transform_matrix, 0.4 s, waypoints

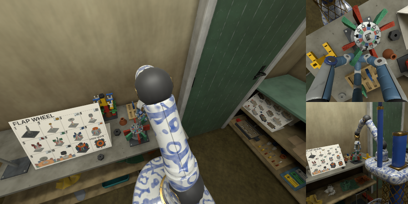R 469 51 135, -16 15 -98, 83 55 -5, 8, tips 0 -16 146, 7 7 144, -7 7 143. Base. Camera 18 127 747, 67 -21 -72, -30 -96 0
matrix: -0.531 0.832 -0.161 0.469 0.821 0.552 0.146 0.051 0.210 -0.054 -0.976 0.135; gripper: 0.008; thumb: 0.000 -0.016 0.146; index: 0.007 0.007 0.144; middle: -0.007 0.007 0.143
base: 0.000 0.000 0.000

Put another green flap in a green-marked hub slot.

matrix: -0.532 0.832 -0.160 0.469 0.820 0.553 0.146 0.051 0.210 -0.054 -0.976 0.118; gripper: 0.000; thumb: 0.000 -0.005 0.141; index: 0.000 0.000 0.138; middle: -0.001 0.000 0.139
